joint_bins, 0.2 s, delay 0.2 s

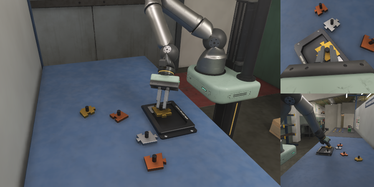R joints 36 55 72 136 48 -26 79, 438 272 65, 37 59 -72, 85 -53 0, 13. Torso joints 530. Base. Camera 748 951 517, -28 -84 -47, -95 31 0

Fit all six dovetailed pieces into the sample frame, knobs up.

127 130 127 128 126 126 128 1 128 128 128 128
